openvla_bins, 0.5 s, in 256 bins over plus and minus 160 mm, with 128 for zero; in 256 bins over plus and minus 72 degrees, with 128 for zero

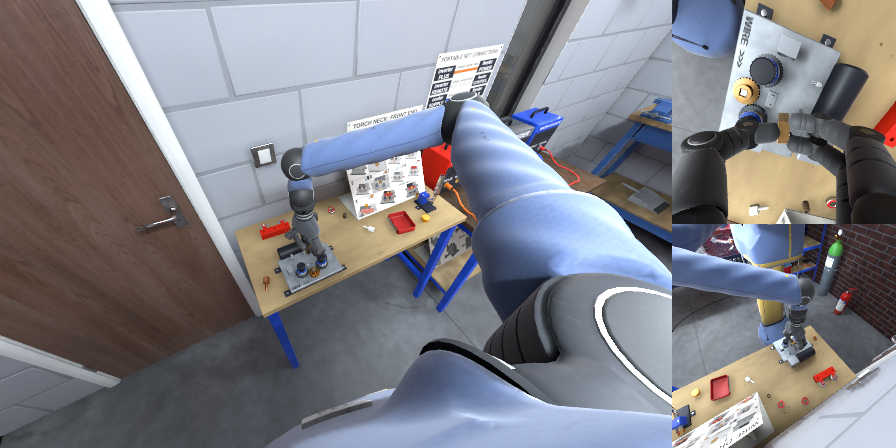R -100 93 908, 1 68 73, -72 -51 48, 8, tips 0 -16 158, 15 14 159, -15 14 160. Base. Camera 810, 0 -69 -72

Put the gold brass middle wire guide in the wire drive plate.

128 154 124 128 146 147 0 128 128 128 128 128 128 128 128 128 128 128 128
